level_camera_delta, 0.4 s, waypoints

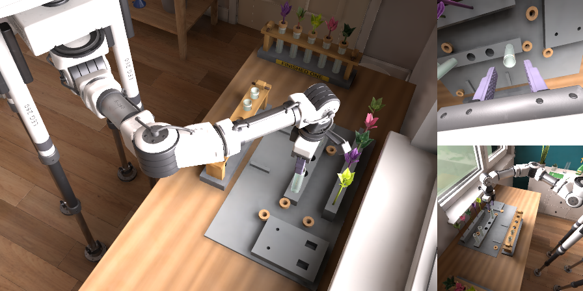R 229 929 647, 0 100 -1, -48 -1 -88, 48. Base. Camera 1880, 1 80 60, 100 -1 0

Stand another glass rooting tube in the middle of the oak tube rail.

R501546500500500500496 B500500500
